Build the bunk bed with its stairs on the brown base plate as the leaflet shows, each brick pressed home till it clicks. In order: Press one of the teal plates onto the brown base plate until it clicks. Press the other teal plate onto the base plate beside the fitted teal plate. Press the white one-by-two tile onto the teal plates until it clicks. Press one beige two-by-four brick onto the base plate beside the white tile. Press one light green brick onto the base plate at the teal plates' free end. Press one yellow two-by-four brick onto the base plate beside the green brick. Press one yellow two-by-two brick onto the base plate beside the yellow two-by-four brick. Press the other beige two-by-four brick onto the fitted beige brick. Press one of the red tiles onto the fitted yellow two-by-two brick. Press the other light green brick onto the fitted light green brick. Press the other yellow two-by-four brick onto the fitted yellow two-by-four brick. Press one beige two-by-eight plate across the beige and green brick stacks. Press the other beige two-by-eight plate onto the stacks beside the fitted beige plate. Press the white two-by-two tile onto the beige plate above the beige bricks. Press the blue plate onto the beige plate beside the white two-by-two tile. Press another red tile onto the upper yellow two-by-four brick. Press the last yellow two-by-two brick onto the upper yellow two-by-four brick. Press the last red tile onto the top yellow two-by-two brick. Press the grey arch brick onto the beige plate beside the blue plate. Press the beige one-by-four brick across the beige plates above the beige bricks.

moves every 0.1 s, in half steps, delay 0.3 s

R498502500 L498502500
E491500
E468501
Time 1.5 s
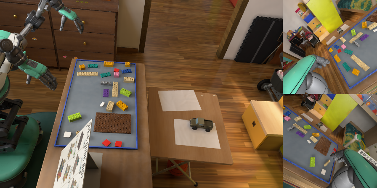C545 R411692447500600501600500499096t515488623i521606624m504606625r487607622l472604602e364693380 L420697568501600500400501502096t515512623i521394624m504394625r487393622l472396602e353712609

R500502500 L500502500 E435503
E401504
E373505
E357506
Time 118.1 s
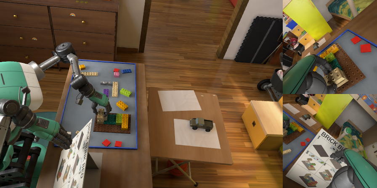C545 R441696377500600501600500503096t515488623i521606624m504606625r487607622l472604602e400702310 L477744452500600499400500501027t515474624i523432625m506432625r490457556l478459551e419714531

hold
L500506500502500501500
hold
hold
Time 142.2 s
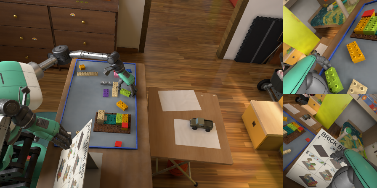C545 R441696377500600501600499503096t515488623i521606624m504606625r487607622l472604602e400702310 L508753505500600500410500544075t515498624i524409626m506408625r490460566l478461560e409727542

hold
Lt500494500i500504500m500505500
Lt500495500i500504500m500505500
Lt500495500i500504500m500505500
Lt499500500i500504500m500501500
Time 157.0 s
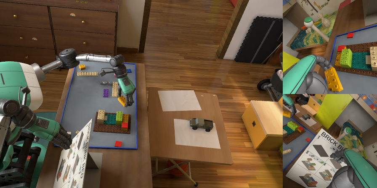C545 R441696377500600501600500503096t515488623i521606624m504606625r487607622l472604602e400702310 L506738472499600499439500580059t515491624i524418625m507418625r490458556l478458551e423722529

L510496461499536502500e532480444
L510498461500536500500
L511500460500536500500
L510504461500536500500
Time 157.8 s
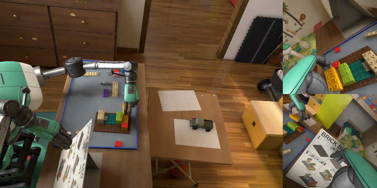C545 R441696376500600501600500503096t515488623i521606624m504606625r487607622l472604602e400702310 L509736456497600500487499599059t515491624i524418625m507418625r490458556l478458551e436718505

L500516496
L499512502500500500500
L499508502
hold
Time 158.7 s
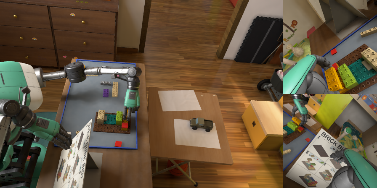C545 R441696376500600501600500503096t515488623i521606624m504606625r487607622l472604602e400702310 L510739452497600501499499600059t515491624i524418625m507418625r490458556l478458551e438717496

L496522500
L497526501
L500526500
L500520500
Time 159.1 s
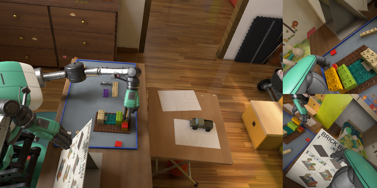C545 R441696377500600501600500503096t515488623i521606624m504606625r487607622l472604602e400702310 L509740451496600500499500600059t515491624i524418625m507418625r490458556l478458551e438719497

L498514499
L497508498
L495506497
L495506497
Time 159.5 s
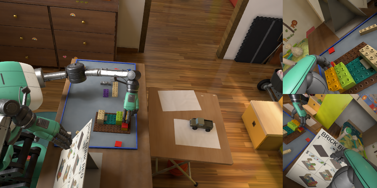C545 R441696377500600501600500503096t515488623i521606624m504606625r487607622l472604602e400702310 L509745451496600500499500600059t515491624i524418625m507418625r490458556l478458551e438722499

L497506498
L500506500
hold
hold
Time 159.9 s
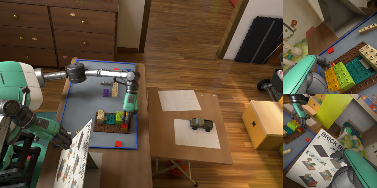C545 R441696377500600501600500503096t515488623i521606624m504606625r487607622l472604602e400702310 L509746451496600500499500600059t515491624i524418625m507418625r490458556l478458551e438723500

L501504503t501486499i499506499m499505499r500499500
Lt500495500i500502500m500502500
L500502500t500501500i500499500m500499500r500501500
L500498500t500502500r500501500
L500480500t500502500i500499500m500498500
L498460503501500498500t500502500i500498500m500498500
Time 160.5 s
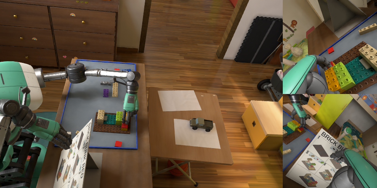C545 R441696376500600501600500503096t515488623i521606624m504606625r487607622l472604602e400702310 L509746451496600500499500600059t515491624i524417625m506417625r490457556l478458551e438723500

L497464520506502487500t500505500i500494500m500494500r500500501l500501501
L498486538508502475500t500503500r500502503e482488557
L499500551510502469500t500501500r500501506l501502505
L499506548509504470500l501501504
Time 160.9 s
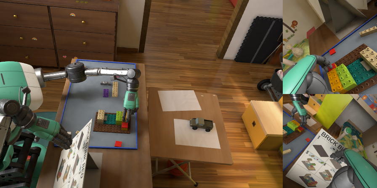C545 R441696376500600501600500503096t515488623i521606624m504606625r487607622l472604602e400702310 L509741452497600500499500600065t515495624i524415625m507414626r490458556l478459551e438720498

L498512529507502481500r500500503
L496520510r500500502l500499503
L498532503r500500502
L500542504r500500502l500500502
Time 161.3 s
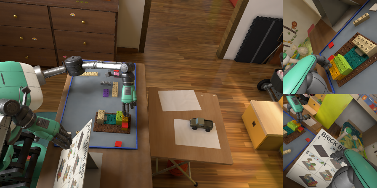C545 R441696377500600501600500503096t515488623i521606624m504606625r487607622l472604602e401702310 L510740460516599505500495600072t515497624i524410625m507410625r490459561l478461555e434720512

L501550505i501502501r500500502l500500501
L501552505r500500502
L504550505i502503501l500500501
L505546503
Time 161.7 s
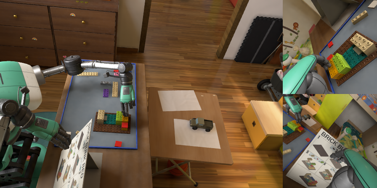C545 R440696376501600501600499503096t515488623i521606624m504606625r487607622l472604602e400702310 L509741462520598503500496600072t515497624i522408625m507410625r490460564l478460558e432722515

L507526500i505504502
L508504498l501501501
L507492497
L503486499509500501500i504504501
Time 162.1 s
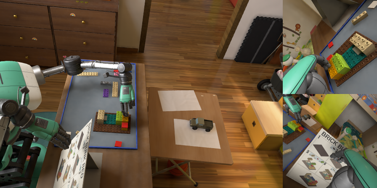C545 R440696376501600501600499503096t515488623i521606624m504606625r487607622l472604602e400702310 L509742462520598501500499600072t515497624i520409624m507410625r490460566l478460559e432724517

L498486499
Li499499499
hold
Li498497499
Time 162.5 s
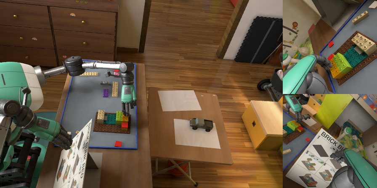C545 R441696376500600501600500503096t515488623i521606624m504606625r487607622l472604602e401702310 L510740462519598505500495600070t515497624i526413627m507410625r490460566l479461560e433722514

hold
hold
L500494500
L500488500
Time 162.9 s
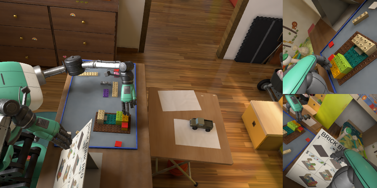C545 R441696377500600501600499503096t515488623i521606624m504606625r487607622l472604602e400702310 L510739462519598506500494600071t515497624i524411626m507410625r490460566l479461560e433721513

L500490500
hold
hold
hold
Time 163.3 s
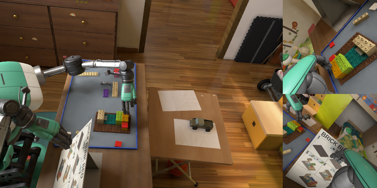C545 R441696377500600501600499503096t515488623i521606624m504606625r487607622l472604602e400702310 L510737462519598506500494600071t515497624i524410625m507410625r490460566l479461560e433720513

Li499499500m500501500
Lt500503500i497495500m499513497
Lt501509500i495490500m498534481
Lt501513499i494490499m499540463
Lt500512498i494490498m501530459
Lt500507499m501512473
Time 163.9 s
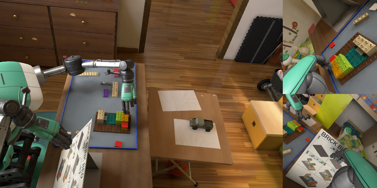C545 R441696377500600501600500503096t515488623i521606624m504606625r487607622l472604602e400702310 L510737462519598506500494600071t515497624i523408626m506414625r490460566l479461560e433720512

hold
Lm500501494
Lm500500495
hold
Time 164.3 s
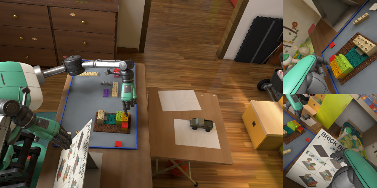C545 R441696377500600501600500503096t515488623i521606624m504606625r487607622l472604602e400702310 L510737462519598506500494600071t515511623i516395624m506456581r490460566l479461560e433720512

L499502502t500492502i500509502
L496498507500494500500t500486502i500514502e492488509
L492496516499486502500t500485499i500516497
L486496527498476503500t500489496i500512493
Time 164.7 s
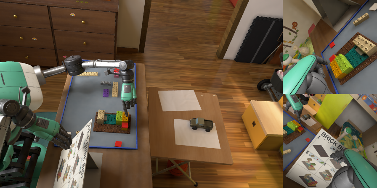C545 R441696377500600501600500503096t515488623i521606624m504606625r487607622l472604602e400702310 L510737462519598506500494600072t515512623i515394624m506456574r490460566l479461560e433720512

L484500535498468503500t500492491i500511485
L483504539498464503500t500489484i501511486
L484506542498462503500t500490486i501510490
L484506542497462505500t501490491i501503496
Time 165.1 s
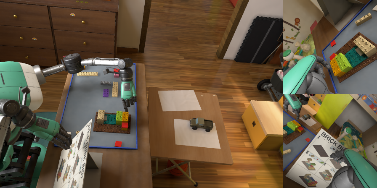C545 R441696376500600501600499503096t515488623i521606624m504606625r487607622l472604602e400702310 L509736465517598507491494599046t515496623i515414622m506456574r490460566l479461560e431719517

L482506541497462505500t500497497i500503499
L482508541497462505500t500496499
L484508542496462502500t500498499i501503499l500500499e461496537
L483508543496462502500t500501500i500501500l500500499
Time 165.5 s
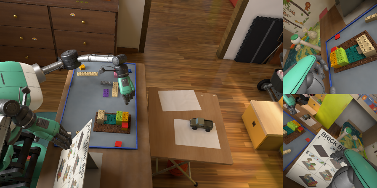C545 R441696377500600501600500503096t515488623i521606624m504606625r487607622l472604602e400702310 L506736473512599510465495594027t516483607i516426607m506456574r490460566l479461560e425721526

L481508542496462502500t501500500i500501500
L482510541496462502500t500495499i500505499m500500498r500500498l500500499
L482512541496460502500t500498500i500499500m501500500r500501500l500500501
L484512542496460502500i500498501m500500501r500500501l500500501
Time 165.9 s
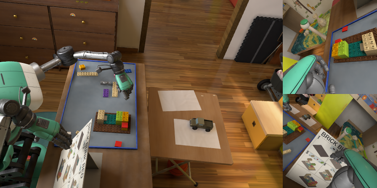C545 R441696377500600501600500503096t515488623i521606624m504606625r487607622l472604602e400702310 L503738481508599510444496583022t516480606i517428607m506456574r490460566l479461559e418721534

L483512543496462502500
L481512542496462502500
L481514542495462501500
L482516541496462500500
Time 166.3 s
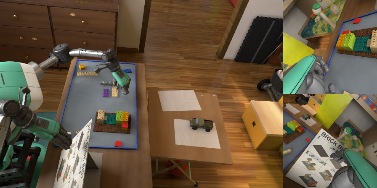C545 R441696377500600501600500503096t515488623i521606624m504606625r487607622l472604602e400702310 L500740491503600508421498561021t516478606i517428607m506456574r490460566l479461559e411722540

L483518543497462501500
L481518542497462501500
L482520541496462500500e468496513
L482524541496462500500
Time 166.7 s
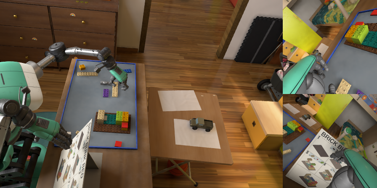C545 R441696377500600501600500503096t515488623i521606624m504606625r487607622l472604602e400702310 L496742500500600504407499537022t516479606i517427608m506456574r490460566l479461560e404724545

L483526539496466500500
L486534531497472501500
L491534523498480499500
L495528511500488500500
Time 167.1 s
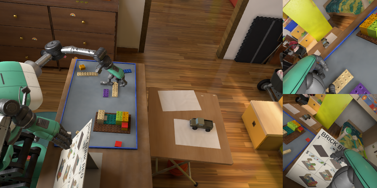C545 R441696377501600501600499503096t515488623i521606624m504606625r487607622l472604602e400702310 L493746509500600501401500510022t516479606i517427608m506456574r490460566l479461560e397724549

L498520503500496500500
L498512499
L498508499
hold
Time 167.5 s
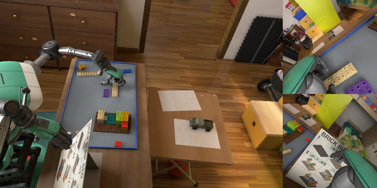C545 R441696377500600501600500503096t515488623i521606624m504606625r487607622l472604602e400702310 L492752514500600499400500495022t516479606i517427608m506456574r490460566l479461560e393726550

hold
L502510501
L503518502501500498500
L501520503
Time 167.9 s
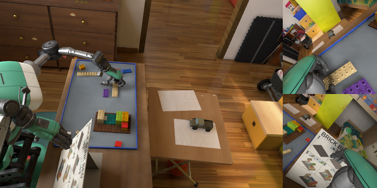C545 R441696377500600501600500503096t515488623i521606624m504606625r487607622l472604602e400702310 L491754514500600499400500495022t516479606i517427608m506456574r490460566l479461560e392726551

L499514502
hold
hold
Lt501497500i500503500
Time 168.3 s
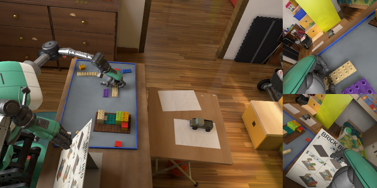C545 R441696377500600501600500503096t515488623i521606624m504606625r487607622l472604602e400702310 L492756514500600500400500495022t516479606i517427608m506456574r490460566l479461560e392727551

L500502500t501495500i500505500
hold
Li500505500
Li501505500
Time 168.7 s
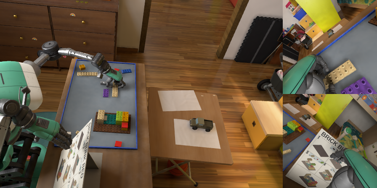C545 R441696377500600501600500503096t515488623i521606624m504606625r487607622l472604602e400702310 L492757514500600500400500495020t517477606i517429608m506456574r490460566l479461560e392727551

Lt500498500i501505500
Lt500497500i501505500
Lt500497500i500505500
Lt500500499i500502499
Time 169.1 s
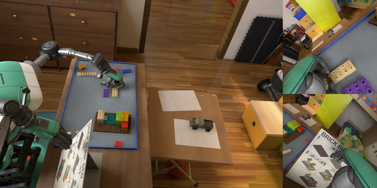C545 R441696377500600501600500503096t515488623i521606624m504606625r487607622l472604602e400702310 L492757514500600500400500495013t517473606i518435608m506456574r490460566l479461560e392727551

Lt500497498i500505497m500500498r500500498l500500498
Lt501493497i502507496m500500497r500500497l501500497
Lt501492497i502508496m500500497r500500497
Li502509495m500500497r500500497l501499497
L500498500m500500497r500500497
L500492500m500500497r500500497l500500498
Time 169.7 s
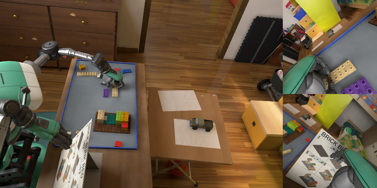C545 R441696377500600501600500503096t515488623i521606624m504606625r487607622l472604602e400702310 L492757514500600500400500495011t517472607i518437608m506456572r490460565l479461558e392727551

L500484500m500500497r500500497l500500498
L498480499
L498484499m501500497r500499497l500499498
L500494500
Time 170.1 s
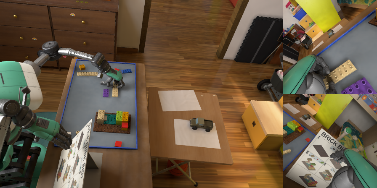C545 R441696377500600501600500503096t515488623i521606624m504606625r487607622l472604602e400702310 L492756514500600500400500495010t518472607i518437608m506456569r490460561l479460555e392727551

Li501509496m500500497l500499498
Lm500499498r499499499
L499500497500502500500
L500492493500506500500
